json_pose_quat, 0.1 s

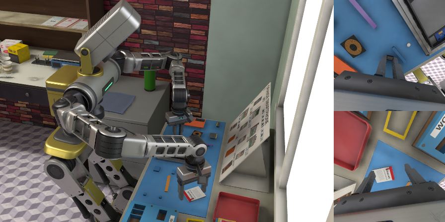R 519 -242 54, 0 0 -100, -76 -65 0, 82. L 375 143 16, 0 0 -100, -80 -60 0, 17. Base. Camera 658 -1200 994, -21 82 -53, 97 26 2
{"right": {"position": [0.519, -0.242, 0.054], "rotation": [0.001, -0.907, 0.421, -0.001], "gripper": 0.082}, "left": {"position": [0.375, 0.143, 0.016], "rotation": [0.000, -0.895, 0.447, 0.002], "gripper": 0.017}, "base": [0.000, 0.000, 0.000]}

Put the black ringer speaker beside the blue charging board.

{"left": {"position": [0.375, 0.142, 0.029], "rotation": [0.000, -0.913, 0.409, 0.002], "gripper": 0.015}}
